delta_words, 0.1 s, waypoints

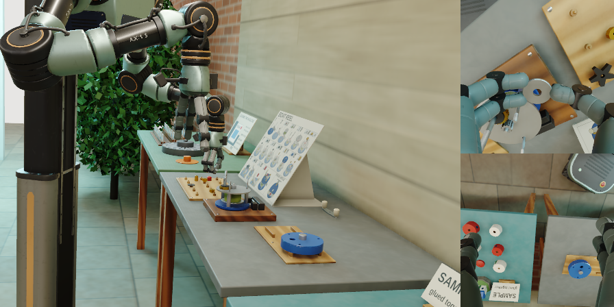R -64 170 1101, 3 100 0, -36 1 93, 126, tips 0 -75 146, 12 74 147, -12 74 147. L -30 401 1856, 0 100 0, 37 0 93, 21, tips 0 21 129, 12 -17 130, -12 -18 131. Base. Camera 519, 1 18 98, 100 -7 0

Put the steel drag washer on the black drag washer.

R away 1 tipaway 0t500500500i500500500m500500500 L right 47 up 38 near 70 cw 1 close 14t500496499i500502499m500503498 B499500500
